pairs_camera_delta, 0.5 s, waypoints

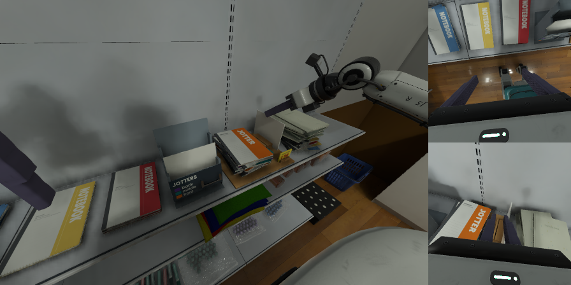R 224 -119 561, -42 16 89, 82 -35 45, 22. L -270 83 146, 0 81 59, 88 -28 38, 128. Base. Head -28 36. Camera 416, 0 -81 -59

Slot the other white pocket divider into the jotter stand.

R: position x=+22 y=-10 z=+18 rotation rx=+1.4 ry=+6.4 rz=+4.0 | L: position x=+0 y=-1 z=+1 | base forward=+0 left=+0 turn_left=+0.0 | head pan=+0.1 tilt=+0.0
